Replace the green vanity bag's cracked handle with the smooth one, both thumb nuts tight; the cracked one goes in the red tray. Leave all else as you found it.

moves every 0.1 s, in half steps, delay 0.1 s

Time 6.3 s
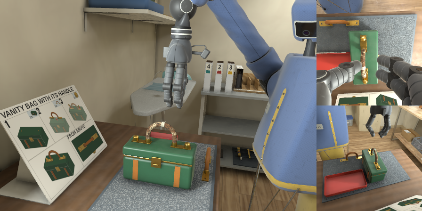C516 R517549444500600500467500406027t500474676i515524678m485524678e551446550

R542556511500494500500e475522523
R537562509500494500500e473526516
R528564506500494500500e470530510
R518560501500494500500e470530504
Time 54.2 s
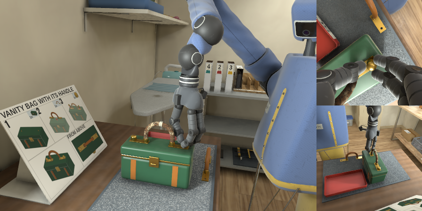C516 R525583448500600500559500419013t500482676i515518678m485516678e541456551

R501498499500514500500
R503498500500544500500t500499500i500501500
R504498499500570500500t500498500m500501500e480522508
R504498499501586499500m500501500
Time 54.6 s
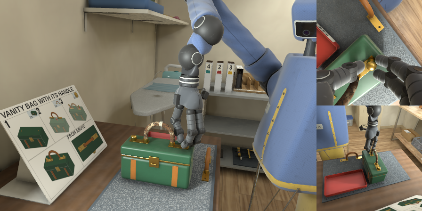C516 R525583448500600500546500411017t500480676i515520678m485519678e540457552

R504498499501592499500m500501500e476528507
R504498499500592500500
R506498497500592500500t500504500i500496500m500497500e479528507
R504500499500586500500i500495500m500496500
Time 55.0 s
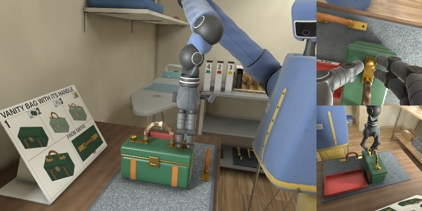C516 R525583448500600500479500402019t500478676i515520678m485520678e535463553

R504498499500572500500t500504500i500495500
R503498497501542499500t500504500i500495500m500496500
R503498497501514499500t500501500i500499499m500501500
Rt500504498i500496498m500498499
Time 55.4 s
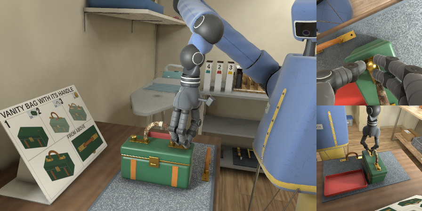C516 R526583448500600500433500426011t500483676i515516679m485516678e531468554

R501500499500494500500t500505498i500496498m500497499
R500500500500468503500t500503498i500497499m500498499e510488499
R500498500500438503500t500504499i500496499m500498500
R500498500500420500500e518476496
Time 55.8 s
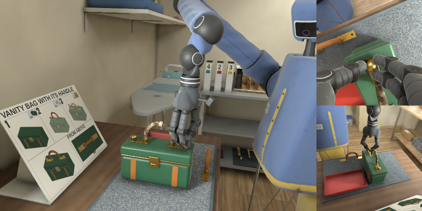C516 R526583448500600500441500420009t500484676i515515678m485514677e532467554

R499498499500410500500t500506498i500494498m500497499
R499498499500406500500t500507497i500494498m500496498
R499498499500406500500t500508497i500493498m500495498e520474492
R497498497499410501500t500508497i500492497m500494498
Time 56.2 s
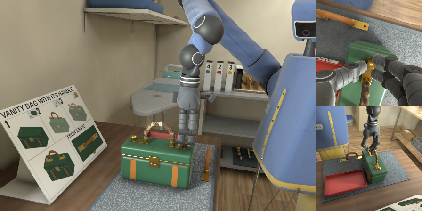C516 R525583449500600500503500400007t500485676i515515678m485514677e537461553

R499498496499420501500t500508497
R500500497500444500500t500504498i500496498m500498499e514486492
Rt500499500i500501500m500501500
Rt500498500i500502500m500502500
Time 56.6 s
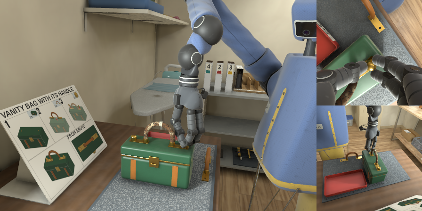C516 R525583448500600500558500418007t500485675i515515678m485514677e541456551

Rt500497500i500503500m500503500
R501498499500520500500t500497500i500503500m500504500
R503498500501552501500
R503498500501576501500i500502500e480524508
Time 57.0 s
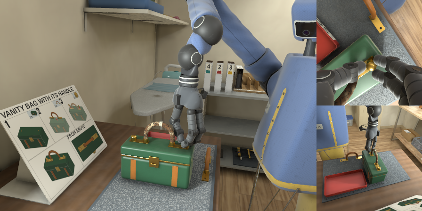C516 R525583448500600500554500416013t500482676i515518678m485517677e541456551

R504498499500590500500i500501500
R506498500500594500500e476530510
R504498499500594500500t500499500i500501500
R506498497501590499500t500503501i500495500m500497501e477526506
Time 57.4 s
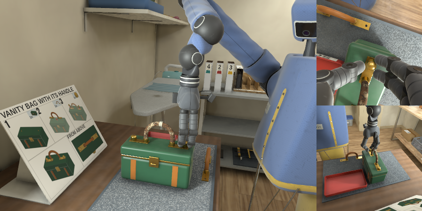C516 R525583449500600500491500400016t500481676i515519678m485519677e536462553

R506500497501582499500t500503501i500495500
R504500496500564500500t500503501m500497501
R503500497500534500500t500501500i500499500m500501500
Rt500505498i500497499m500497499e500500500
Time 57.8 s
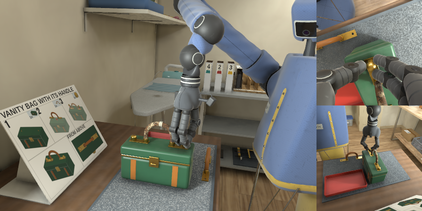C516 R526583448500600500436500424011t500483677i515516678m485516678e531468554

R501498499t500508497i500495498m500495498
R501498499500488500500t500504498i500497499m500497499
R500498500500458500500t500504498i500496498
R500498500500432500500t500505498i500495498m500497499e514480497
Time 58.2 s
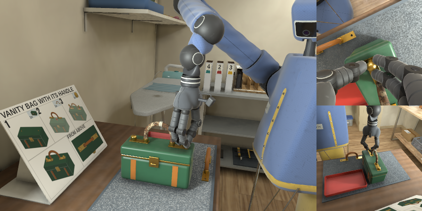C516 R526583448500600500435500424009t500484676i515516678m485515677e532467554

R499498499500416503500t500507497m500496498
R499498499500408503500t500508497i500493498m500495498
R499498499500406500500t500509496i500492497e523474494
R499498499500406500500m500495498
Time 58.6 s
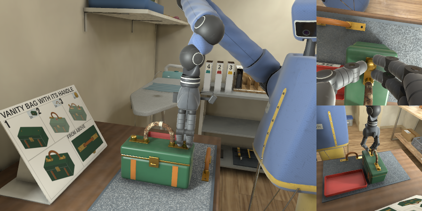C516 R525583448500600500490500400008t500484676i515515678m485514677e535462553

R499498499500414500500t500510496i500491497m500494498
R500498497500426500500t500508497i500493497m500495498e517478492
R500498497500454500500t500503499i500497499m500498499
Rt500499500i500501500m500501500
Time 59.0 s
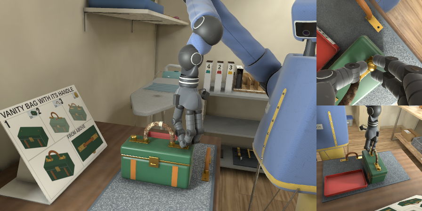C516 R525583448500600500553500415007t500485676i515515678m485514677e540457551

R501498499t500498500i500502500m500502500
R501498499499504501500t500497500i500503500m500503500
R503498500499530501500t500497500i500503500m500503500
R504498499500560500500
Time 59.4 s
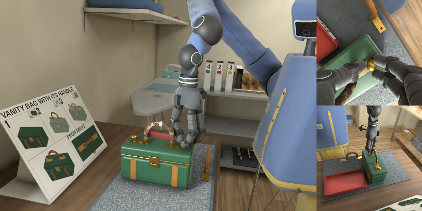C516 R525583448500600500558500419012t500483676i515518678m485516677e541456551

R504498499501580499500e480526506
R504498499501592499500t500499500m500501500
R504498499500596500500t500498500i500501500m500501500e476528507
R504498499500594500500t500499501i500499500m500501501
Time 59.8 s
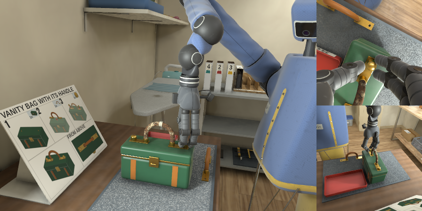C516 R525583448500600500504500400016t500481676i515520678m485518677e537461553

R506500497501588499500t500503501i500495500m500497501
R506500497501578499500e484524501
R503498497500554500500t500505500i500495500m500495500
R503498497501524501500t500501499i500500499m500499499
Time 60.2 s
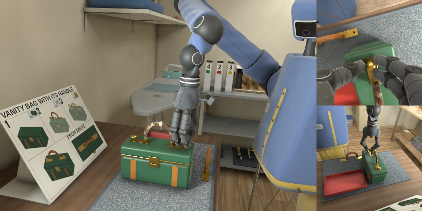C516 R526583448501600500441500419013t500482677i515517678m485517678e532467554

Rt500505497i500497498m500497498
R501498499500500500500t500507497i500495498m500496498
Rt500505498i500496499m500497499
R501496499500496500500t500506498i500496499m500497499
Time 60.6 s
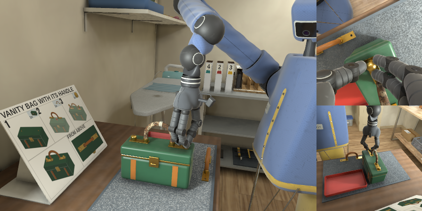C516 R526583448500600500432500426009t500484676i515516677m485515677e532468554

R501496499500492500500i500495498m500497499
R501494499500492500500t500507498m500496499
R501494499500492500500i500494498
R501496499500492500500
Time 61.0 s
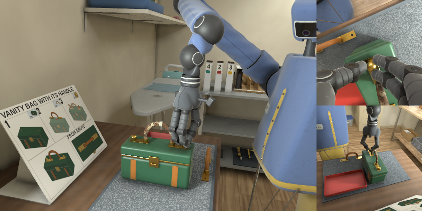C516 R526583448500600500436500423008t500484676i515515677m485514677e532467554

R500498500500476500500m500496499
R500498500501448501500e511484497
R499498499500424503500t500507497i500494498m500496499
R499498499500412500500t500508497i500493498m500495499e518474496
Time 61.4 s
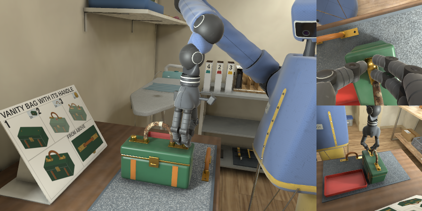C516 R526583449500600500454500411006t500485676i515515677m485513677e533465554

R499498499500408500500t500510496i500492497m500494498
R500500497499404501500e523474492
R500500497500412500500t500506498i500495499m500496499
R500500497500430500500t500502500i500497500m500499500
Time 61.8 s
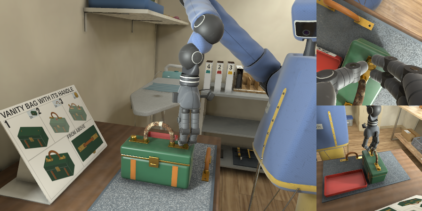C516 R525582449500600500523500403004t500486676i515513677m485512677e538459552

R500498497500450500500t500503499i500498500
R501498499500474500500
R501496499i500497499m500498499
R501494499500498503500
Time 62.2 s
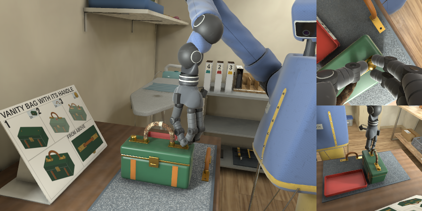C516 R525582448501600500559500419005t500486676i515513678m485513678e541456551

R503494497
R503496497500500500500t500503499
hold
Rt500502500
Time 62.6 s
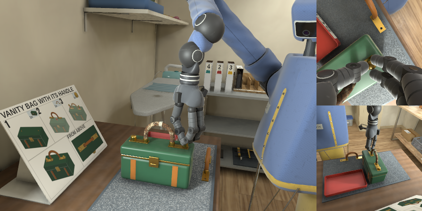C516 R525581448500600500559500420001t500488675i515511677m485511677e541456551

Rt500501500
R503492497e506494500
R501478499i500500501
R501474499500504500500t500499500i500501501m500501501
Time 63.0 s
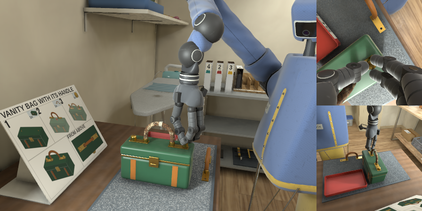C516 R525581448500600500559500419000t500488676i515511677m485511677e542455551

R501484499500516500500t500495501i500505501m500505501
R503496500500526500500t500489501i500510500m500510501
R503500500500532500500t500489501i500511500m500511501
R503498497500528500500
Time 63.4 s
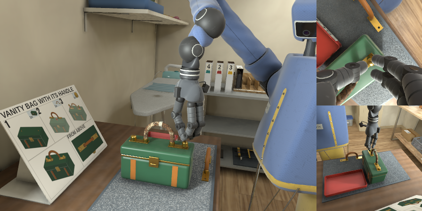C516 R525577448500600500550500413009t500484676i515515678m485515678e542455553

R503498497t500496500
hold
hold
hold
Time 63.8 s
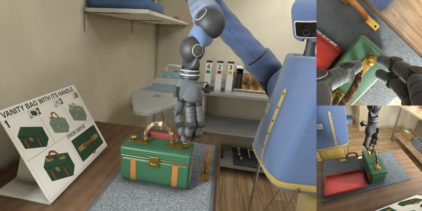C516 R525577448500600500539500408025t500476677i515523678m485523678e541456553

R503502500501516499500t500501500i500499500m500498500e496504499
R504504501501532499500t500505499i500497500m500496499
R504506499500538500500t500501500i500499500m500498500
R504506499500538500500t500504499i500497499m500496499
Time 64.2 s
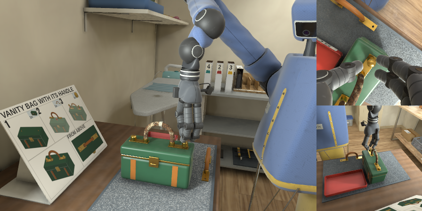C516 R525578449500600500524500403021t500478676i515522678m485521678e540457553

R503506500500536500500t500499500i500499500m500501500
R503508500500536500500m500501500e489512500
R503508497501536501500i500501501e492512497
R503506497501536501500e489516500
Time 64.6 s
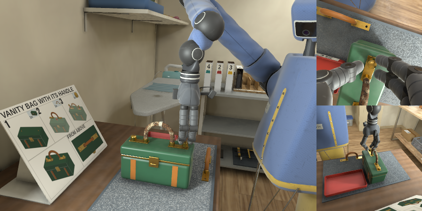C516 R525580449500600500495500400020t500478676i515521678m485521678e537460554

R503504497500536500500
R503502497500536500500
R504504499500536500500
R503504500500536500500e489514503
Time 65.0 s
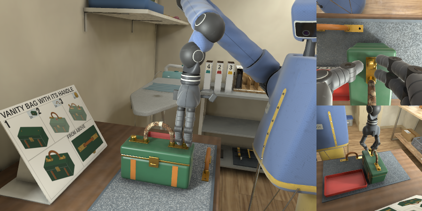C516 R526582449500600500467500405021t500477676i515521678m485521678e535463554

R501504499500536500500
R503504497500536500500
R504502496500536500500
R503500497500534500500t500503501i500495500m500496500e492510500
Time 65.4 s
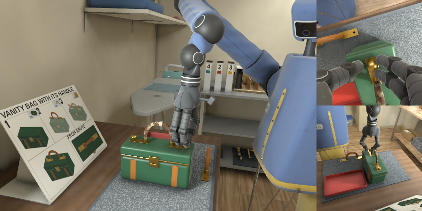C516 R526583449500600500442500418021t500477676i515521678m485521678e532467554

R501500499500520500500t500504501m500495500
Rt500504500i500494500
R501500499t500506500i500499500m500495500
Rt500502499i500498499m500499500
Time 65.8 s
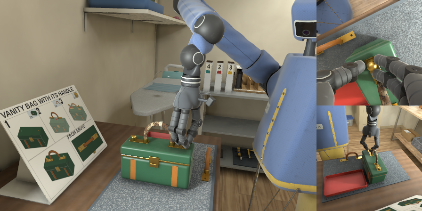C516 R526583448500600500432500426014t500481677i515518679m485517678e531468554

Rt500505498i500495498m500497499
Rt500507496i500492497m500495497
R504498499500498500500t500506498i500493498
R503496500500496500500t500506498i500493498m500495498
R501494499500492500500i500493498
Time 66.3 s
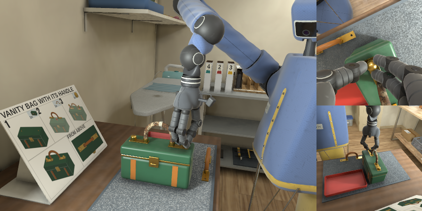C516 R526583448500600500433500425008t500485675i515516678m485515677e531468554

R501494499500490500500t500506498
R501496499500492500500t500508497i500492497m500495498
R501496499501490501500t500509496i500491496m500494498
R501496499501466501500
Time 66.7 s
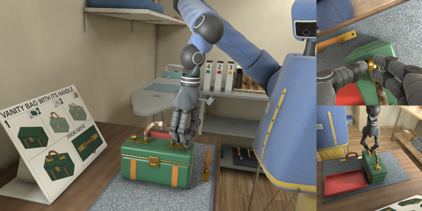C516 R526583449500600500438500421007t500485676i515515678m485514677e532467555

R501496499500438500500t500509496m500493498e514482497
R500496500500418500500i500491497
R499496499500408500500e521474496
R499498499500406500500
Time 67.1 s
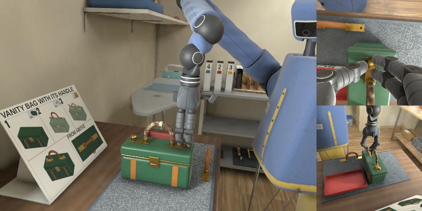C516 R526583449500600500485500401006t500486675i515514677m485514677e535463554

R500498497499406501500e521474493
R500498497499418501500
R500498497500436500500
R500496497500462500500
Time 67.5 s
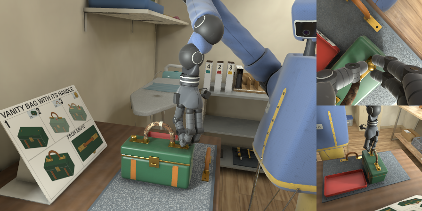C516 R525583449500600500548500412005t500486675i515514677m485513677e540457552

R501494499500484500500
R501492499
R501492499
R501494499501500501500
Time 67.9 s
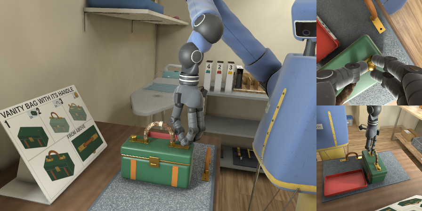C516 R525581449500600500559500419005t500486675i515514677m485513677e541456552

hold
hold
R506494503500532500500e494508511
R508490508500564500500
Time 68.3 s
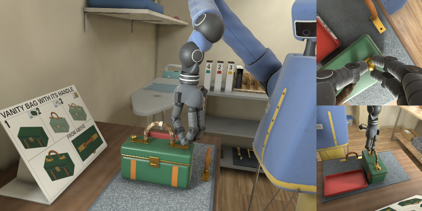C516 R525581449500600500556500417005t500486675i515514677m485513677e542455551

R510492516500574500500e484518527
R510496521500576500500e483518531
R511498523500576500500e482520530
R508500523501570499500e483520528
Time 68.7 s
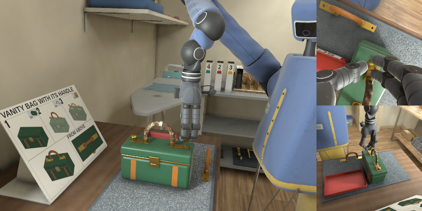C516 R527580453500600500502500400005t500486675i515514677m485513677e539459557

R507502521501542499500
R510506518500514500500
R508512511
R504516504
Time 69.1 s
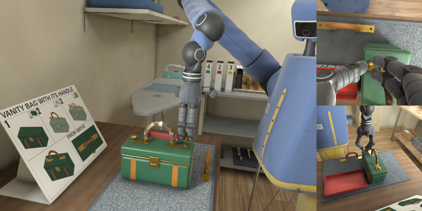C516 R528581458500600500475500403005t500486675i515514677m485513677e536462562

R500516500
R501510499t500507497i500495498m500496498
Rt500502499i500498499m500499499
Rt500499500i500501500m500501500
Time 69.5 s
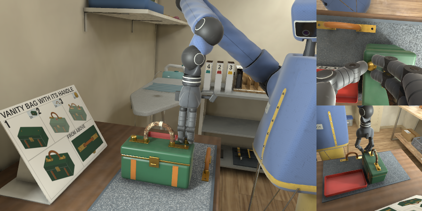C516 R528584458500600500476500403005t500486675i515514677m485514677e535464563

Rt500498500i500502500m500502500
R500500497t500497500i500503500m500503500
Rt500496500i500504500m500504500
Rt500493500i500507500m500507500
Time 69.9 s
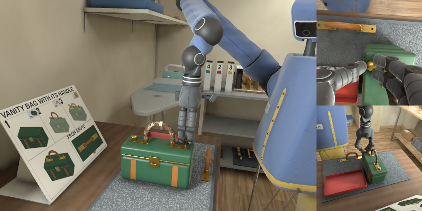C516 R528584458500600500476500403011t500483675i515517678m485516677e535464563

Rt500494501m500506501
Rm500504501
hold
hold
R503496497
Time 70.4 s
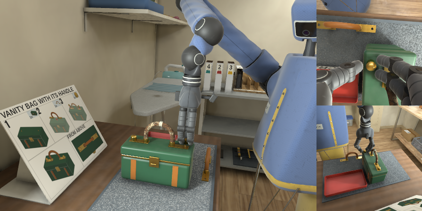C516 R528584458500600500476500403024t500477676i515523678m485522678e535464563

hold
hold
R501498499
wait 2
R501474499t500498500i500501500m500502500
R501448499e523472506
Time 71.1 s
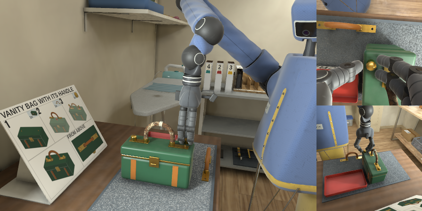C516 R528584458500600500476500403024t500477676i515523678m485522678e535464563

R503426497e534460509
R500414497e537460509
R480412497500504500500e534464506
R458424500501510499500e527472499
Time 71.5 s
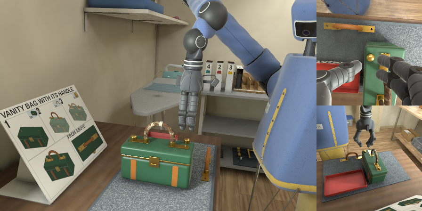C516 R528569458500600500476499403027t500475676i515524678m485524678e542455565

R431456501501514499500e510490490
R409484500501516501500e493504482
R401498500501516501500e484512476
R404500500501516501500e484514473
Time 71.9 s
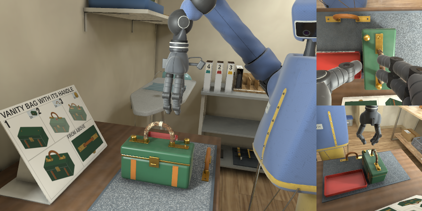C516 R513558459500600500466500406027t500475676i515524678m485524678e545452564

R404502500501516501500e484516470
R407504500500514503500e482520470
R422526501500516503500e473530476
R442548501500516503500e466538483
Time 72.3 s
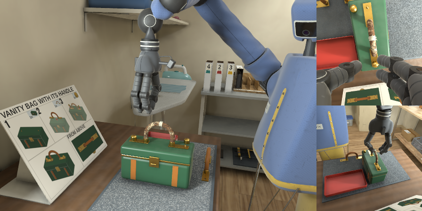C516 R492559459501600500456500410027t500475676i515524678m485524678e541456557

R467560499500510503500e467538493
R492560497
R503550497500502503500
R504536499
